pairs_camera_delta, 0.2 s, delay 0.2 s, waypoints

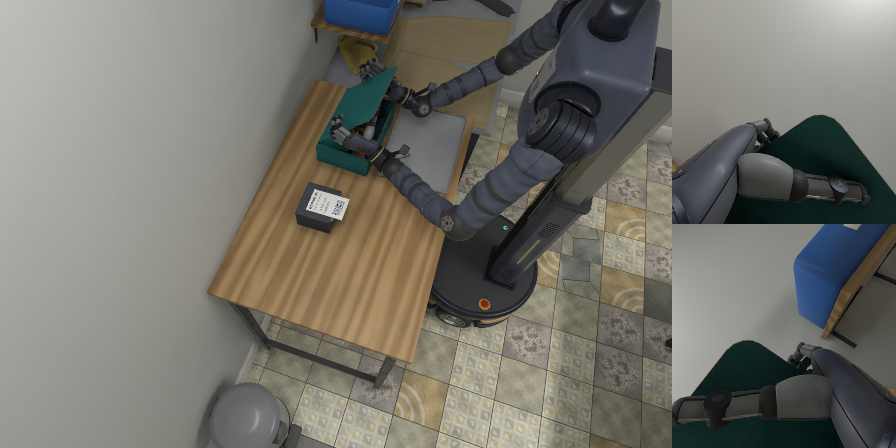R 96 -452 1371, -85 23 -47, -32 -94 12, 86, tips 102 -18 76, 23 80 105, 5 84 111, -13 79 105, -31 70 92. L 40 -335 1311, -29 -95 12, 86 -20 47, 78, tips 83 11 103, 23 -81 105, 5 -84 111, -13 -79 106, -31 -69 91. Base. Camera 1217, -1 -46 -89

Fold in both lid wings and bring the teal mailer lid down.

R: position x=+0 y=+0 z=+1 rotation rx=-0.6 ry=+0.6 rz=-0.1 grip=-1 index index_x=+0 index_y=+0 index_z=-1 middle middle_x=+0 middle_y=+0 middle_z=+0 ring ring_x=+0 ring_y=+0 ring_z=+0 little little_x=-1 little_y=+0 little_z=+0 | L: position x=+0 y=+0 z=+0 rotation rx=+0.2 ry=+0.1 rz=-0.1 grip=+4 thumb thumb_x=-24 thumb_y=+4 thumb_z=+12 index index_x=+0 index_y=+0 index_z=+0 middle middle_x=+0 middle_y=+0 middle_z=+0 ring ring_x=+0 ring_y=-1 ring_z=+1 little little_x=-1 little_y=+1 little_z=+1 | base forward=+0 left=+0 turn_left=-0.1
